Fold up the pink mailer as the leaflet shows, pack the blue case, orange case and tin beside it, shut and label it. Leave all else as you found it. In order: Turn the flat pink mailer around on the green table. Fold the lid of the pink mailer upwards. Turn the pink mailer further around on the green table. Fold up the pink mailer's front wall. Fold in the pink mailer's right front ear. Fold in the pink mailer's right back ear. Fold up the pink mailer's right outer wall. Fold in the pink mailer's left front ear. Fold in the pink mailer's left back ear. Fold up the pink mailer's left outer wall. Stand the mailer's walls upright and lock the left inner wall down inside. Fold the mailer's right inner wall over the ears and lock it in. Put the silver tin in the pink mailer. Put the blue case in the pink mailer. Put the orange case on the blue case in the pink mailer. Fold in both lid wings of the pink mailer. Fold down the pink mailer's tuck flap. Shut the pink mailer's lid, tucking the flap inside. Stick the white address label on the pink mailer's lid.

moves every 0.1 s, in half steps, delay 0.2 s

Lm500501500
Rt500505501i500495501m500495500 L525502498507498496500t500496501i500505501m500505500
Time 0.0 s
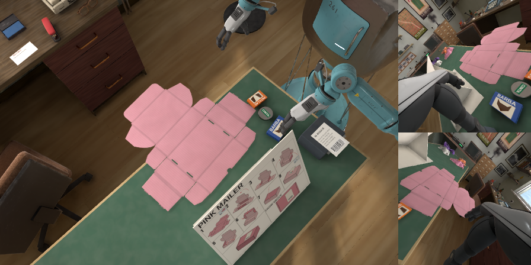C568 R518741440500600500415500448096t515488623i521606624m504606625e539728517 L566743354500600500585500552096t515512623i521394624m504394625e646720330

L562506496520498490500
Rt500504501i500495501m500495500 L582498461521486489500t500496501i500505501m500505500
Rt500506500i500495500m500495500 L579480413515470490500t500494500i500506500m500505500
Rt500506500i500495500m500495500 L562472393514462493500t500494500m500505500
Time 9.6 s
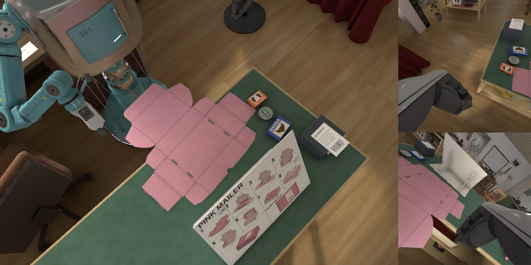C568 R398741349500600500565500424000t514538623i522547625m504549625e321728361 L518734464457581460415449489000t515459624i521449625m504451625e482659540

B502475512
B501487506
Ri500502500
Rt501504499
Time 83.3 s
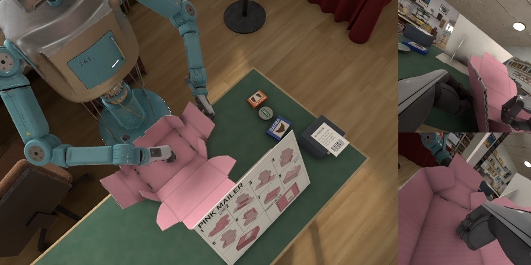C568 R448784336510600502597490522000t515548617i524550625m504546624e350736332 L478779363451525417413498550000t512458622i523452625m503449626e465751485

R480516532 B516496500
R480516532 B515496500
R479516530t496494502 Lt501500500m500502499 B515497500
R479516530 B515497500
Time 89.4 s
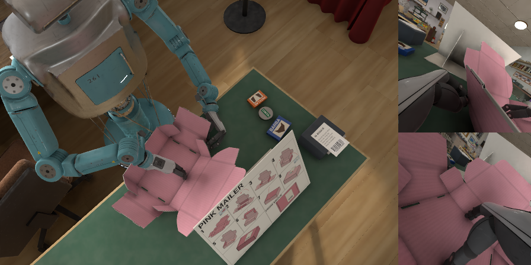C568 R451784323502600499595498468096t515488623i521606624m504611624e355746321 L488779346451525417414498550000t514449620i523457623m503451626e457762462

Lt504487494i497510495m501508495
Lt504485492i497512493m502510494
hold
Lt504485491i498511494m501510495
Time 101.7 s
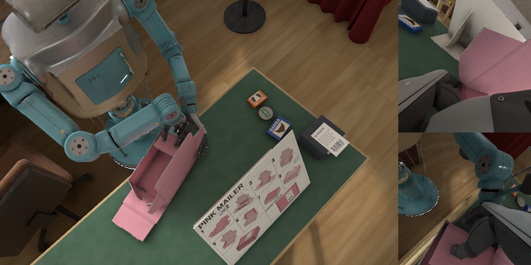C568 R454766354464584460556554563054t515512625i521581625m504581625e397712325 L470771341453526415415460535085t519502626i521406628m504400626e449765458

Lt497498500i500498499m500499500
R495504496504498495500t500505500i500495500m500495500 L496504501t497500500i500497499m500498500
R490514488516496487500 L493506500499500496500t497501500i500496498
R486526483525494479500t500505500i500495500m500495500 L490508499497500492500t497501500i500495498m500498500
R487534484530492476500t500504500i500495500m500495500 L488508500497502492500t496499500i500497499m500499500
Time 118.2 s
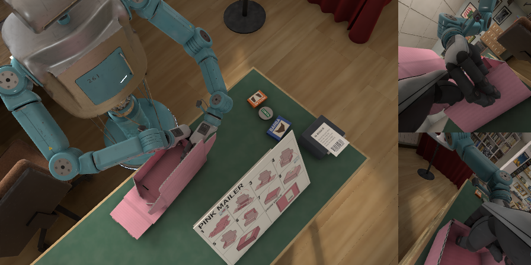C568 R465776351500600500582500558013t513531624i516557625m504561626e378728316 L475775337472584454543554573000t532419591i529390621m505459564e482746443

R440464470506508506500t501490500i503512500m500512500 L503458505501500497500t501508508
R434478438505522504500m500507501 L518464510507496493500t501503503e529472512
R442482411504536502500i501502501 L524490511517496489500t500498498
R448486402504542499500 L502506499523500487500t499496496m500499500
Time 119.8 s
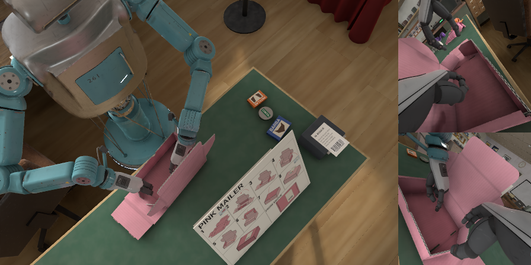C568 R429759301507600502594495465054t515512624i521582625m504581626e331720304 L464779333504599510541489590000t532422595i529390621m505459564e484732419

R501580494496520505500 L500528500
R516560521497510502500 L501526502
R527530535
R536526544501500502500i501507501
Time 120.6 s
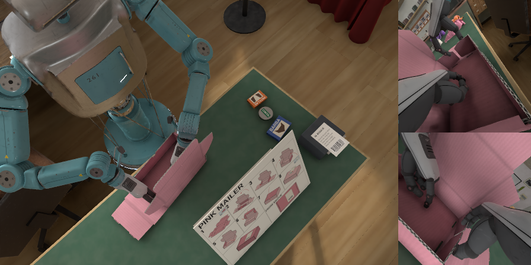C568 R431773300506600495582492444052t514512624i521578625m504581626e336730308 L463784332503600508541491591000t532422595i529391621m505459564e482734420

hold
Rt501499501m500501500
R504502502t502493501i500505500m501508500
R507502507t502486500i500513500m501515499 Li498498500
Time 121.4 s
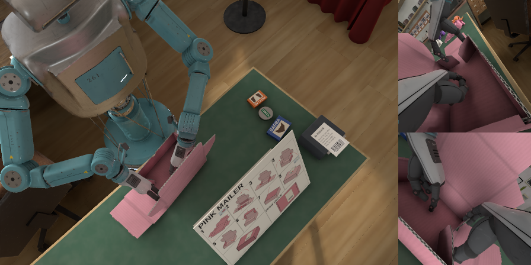C568 R434774303506600496582493444076t515502625i522594626m504591625e338731308 L463784332503600508541492591000t532422595i529391622m505459564e482734420

R515500512t502498500i498497501m502503500
R517498515t502508501i498490502m502497500
R518498520t502515502i498485503m502494501e519500500 L499520503i499498499
R520496523t501519502i498482503m503494501
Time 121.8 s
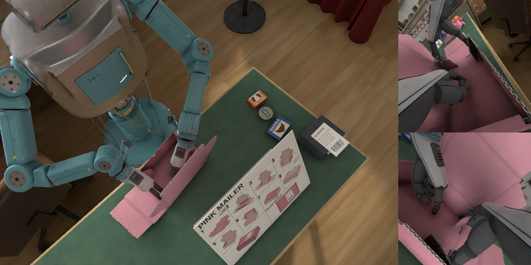C568 R436774306505600496582493443092t514493624i523604624m501597625e341732309 L463784332503600508541492591000t532422595i529389621m505459564e482734420

R521496525t501511501i499486502m504498500
R521498529t500503500m504500500 Li498499500
R517498527t500496499i499490501m504503500
Rt500493499i499491501m504506500
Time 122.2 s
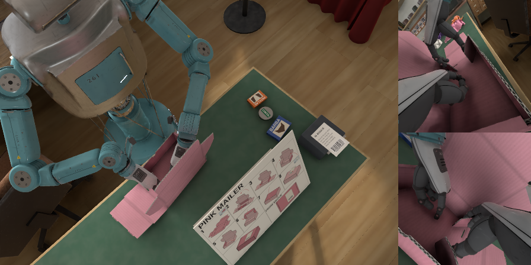C568 R439774308505600495581493442066t515512626i522599625m500586625e344733309 L463784332503600508541492591000t532422595i529390621m505459564e483734420

R502500506t501493499i500492501
R491500494t501493499i500492501m504507500
R483500485 Li499499499
R479500475t500496500i499493501m503507500
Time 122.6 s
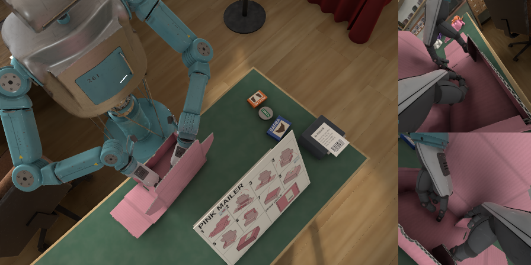C568 R440773310505600495581493442071t515507625i521601624m500585625e346733309 L463784332503600508541492591000t532422595i529389621m505459564e483734420

R478498469t500496500 Li499501500
R476496463
R474494460m501507500
R474490460t500498500i499502500m501508500
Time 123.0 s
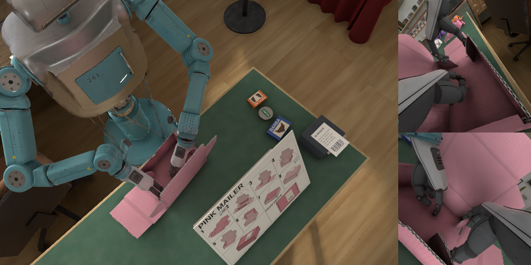C568 R435773306506600496583493444074t515501625i523594625m503586625e341731308 L463784332503600508541491591000t532422595i528388620m505459564e482734420

R477466465501500497500m500506500 Li500502501
R480428473501500490500t500498500i500502500
R486428483
R495464492499500496500i500501500 Li499503502
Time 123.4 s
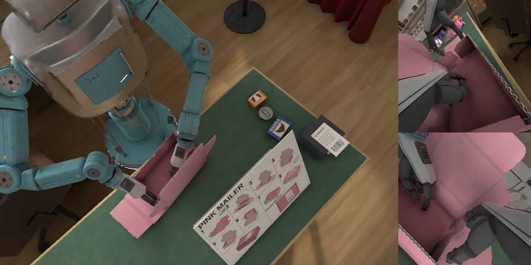C568 R430767298508600496582491444081t515499625i521595625m504595625e334727306 L463784332503600508541492591000t532422595i529389620m505459564e482734420

R501494497
hold
hold
hold
hold
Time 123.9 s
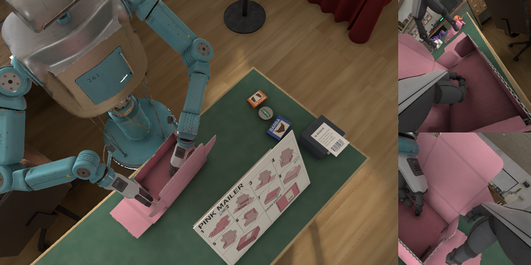C568 R429759297511599496582488444083t515498625i521596625m504596625e331724305 L463784332503600508541492591000t532422595i529389621m505459564e482734420

R502504496
hold
Li500502501
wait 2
R490546485496498501500e484506505 Li499503501
R483586478493496500500e475516514
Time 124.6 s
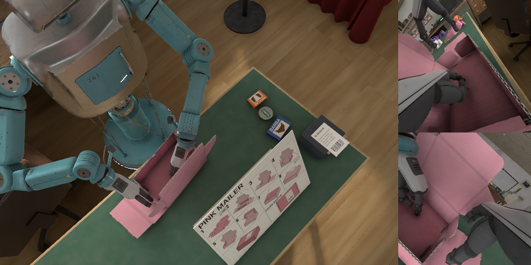C568 R429760297511599496582488444083t515498625i521596625m504596625e331724305 L463784332503600508541492591000t532422595i529389622m505459564e482734420

R492584491493496497500 Li499503500
R510554512496496493500
R525528527495496492500
R530514531495496492500 Li500504501
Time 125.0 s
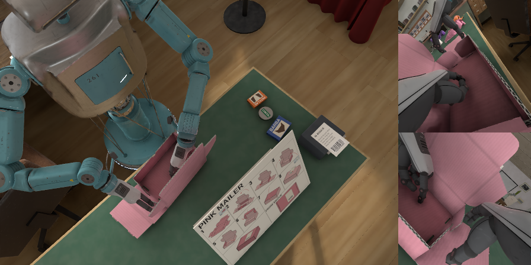C568 R427773295512599492583485447083t515498625i521596625m504596625e328727307 L463784332503600508541492591000t532422595i529390621m505459564e482734420

R532506534495496492500
R532506531495496492500
R532506527496496491500
R532506520496496491500t500500499
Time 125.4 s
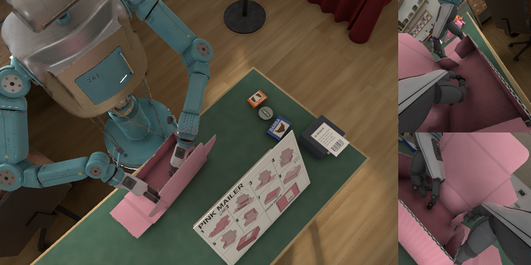C568 R434776301519598488584478450083t515498625i521596625m504596625e331732310 L463784332503600508541492591000t532422595i529390620m505459564e482734420

R533506514495496492500t501500499 Li499504502
R532506513496496493500
R531504504497498495500
R528502491 Li499504502
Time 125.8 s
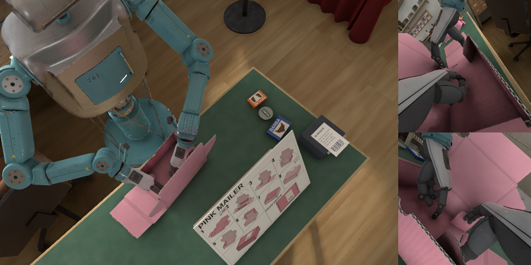C568 R440777306525596486583471453082t515498624i521595625m504595625e335737312 L463784332503600508541491591000t532422595i529390620m505459564e482734420

R520502490 Li499504503
R506502494m501503500 Li500505503
R488502493503502505500t501500501m501506500 Li500504502
R473498491505504508500m501507500e484482487
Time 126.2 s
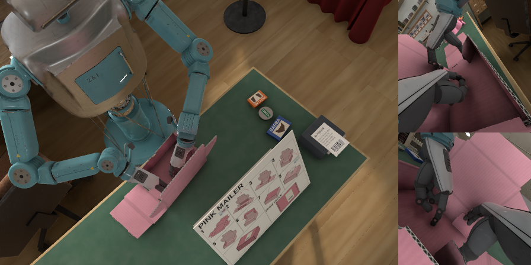C568 R445777305527595484583469454081t515498624i521596625m504591625e338738313 L463784332503600508541491591000t532422595i528390621m505459564e482734420

R465494490507504510500m500506500
R462494489507502510500
R466490484507504510500t500499500
R469486477505506511500m500498500
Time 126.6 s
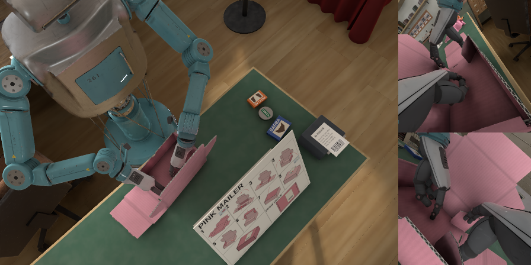C568 R439776304522597487583474451084t516498625i521596625m505598626e336736312 L463784332503600508541492591000t532422595i529390622m505459564e482734420

R473484473506506513500
R473478470508506512500m500497500
R476450470509506506500 Li500503501
R480424473507506500500t500501500
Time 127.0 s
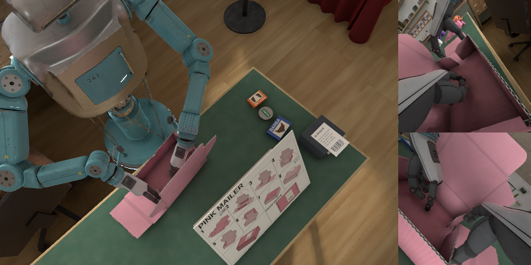C568 R432773300514599491583483447084t516497625i521596625m505597625e332731309 L463784332503600508541492591000t532422595i529390622m505459564e482734420

R488444482
R496480493 Li500502500
R501498497
Li499504501
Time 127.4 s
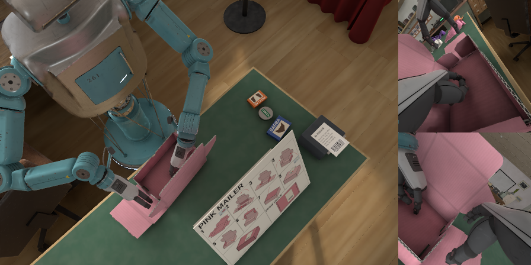C568 R428761296513599494581486444083t516498625i521596625m505596625e329725306 L463784332503600508541492591000t532422595i529389621m505459564e482734420

hold
R490500480510500501500t499504500i500495500m500495500
R466496448527496501500t499509500i500489500m500489500
R448488424538496497500t500510500i500488500m500488500
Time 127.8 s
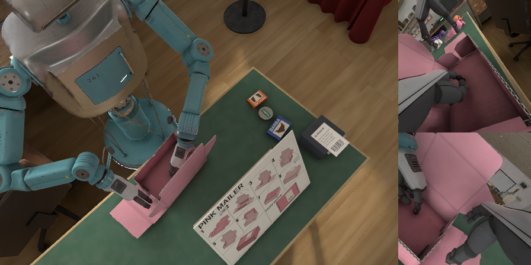C568 R428761296513599494582486444083t516498625i521596625m505596625e329724306 L463784332503600508541492591000t532422595i529389621m505459564e482734420

R439480418543498486500t500509500i500495500m500494500 Li499505502
R439480421543504479500t500502500i500495500m500495500
R438484423540508474500t500502500i500497500
R442492426537512469500t500502500
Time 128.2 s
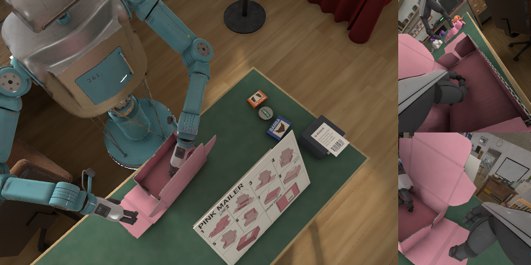C568 R417758282518596521582497443060t515509625i521584625m505584626e320717305 L463784332503600508541492591000t532422595i529390621m505459564e482734420

R450500430533514462500
R464520445532516458500t500498500e484522515
R479546468534518457500t500502500i500497500m500498500e497550521 Li500505502
R496566483534522454500t500500499i500499500m499500500e511578531
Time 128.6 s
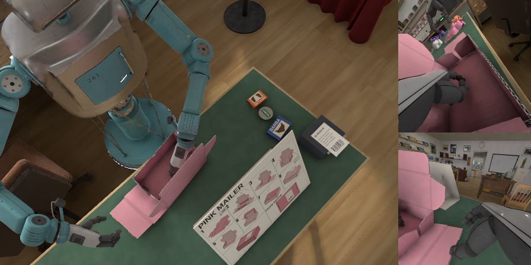C568 R407756268543581541576493435056t515511625i521582625m505582626e312716308 L463784332503600508541492591000t532422595i529390621m505459564e482734420

R508574490535526451500t500502500i500498500m500499500
R510582493534534454500t500501500i500501500m500501500 Li499506503
R509600503537538462500
R512592518531526475500
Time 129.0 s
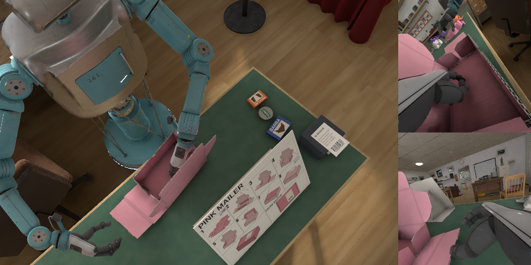C568 R407766265569554548563487423054t515511624i521580625m504581626e314730314 L463784332503600508541492591000t532422595i529390621m505459564e482734420

R525556534515502490500i500501500 Li500504502
R536522541503484501500 Li499505502
R541510545498476504500 Li499506502
R530508535498480504500 Li499507502
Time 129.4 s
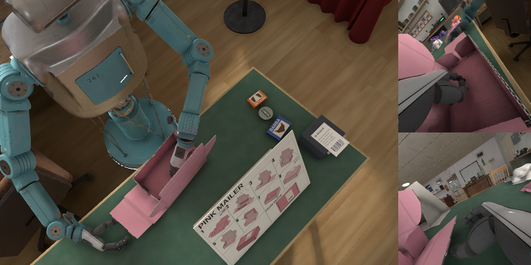C568 R411782269584530545549493413054t515512625i521581625m504581626e321745324 L463784332503600508541492591000t532422595i529390622m505459564e482734420

R515504516
Li499506501
Li500505501
hold
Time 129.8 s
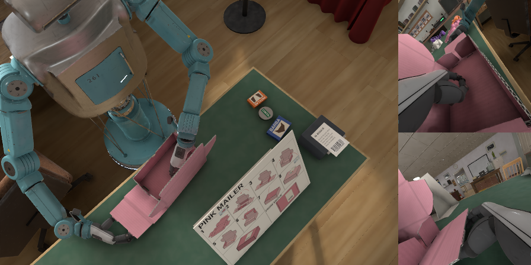C568 R416783276578532553558493419054t515512625i521581625m504581626e325746323 L463784332503600508541492591000t532422595i529391622m505459564e482734420

R503498501497498499500
R511484510487492492500
R520466520475486483500
R526456526468480480500
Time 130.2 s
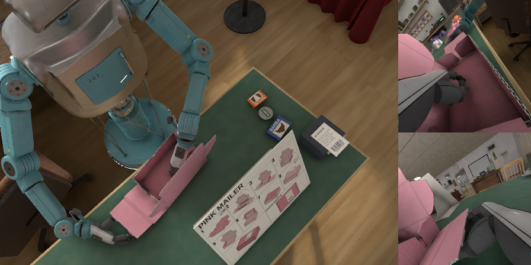C568 R416782276578532554559491420054t515512625i521581625m504581626e325746322 L463784332503600508541492591000t532422595i529390621m505459564e482734420

R526456526466476481500 Li499505502
R523462521465474487500
R522470519466474491500
R521472517467476493500
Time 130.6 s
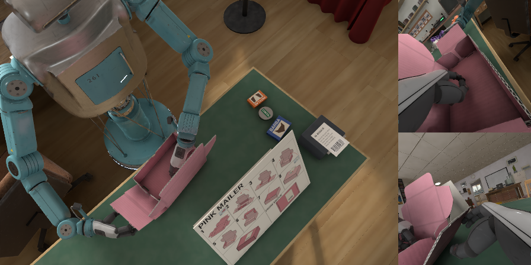C568 R421774281574535557567466434055t515512625i521581625m504581626e328747323 L463784332503600508541492591000t532422595i529390621m505459564e482734420

R522474519470478494500
R528474525469478496500
R534478530466480496500
R536480534463482495500
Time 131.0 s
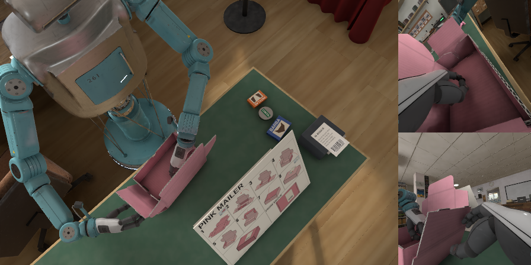C568 R425768286566546559574450456055t515512625i521581625m504581626e332745320 L463784332503600508541492591000t532422595i529390621m505459564e482734420

R536480534463484495500
R530486524459490496500
R523494514453496495500
R520502509449498495500
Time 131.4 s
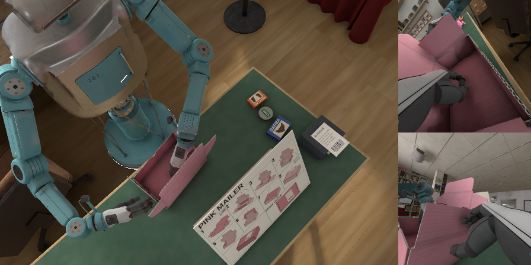C568 R432764292560559553577439481054t515512625i521581625m504581626e335744318 L463784332503600508541492591000t532422595i529390621m505459564e482734420

R520504509448500493500
R521504510450500492500e489502505
R521506510452498493500i500502500
R522510512466488503500
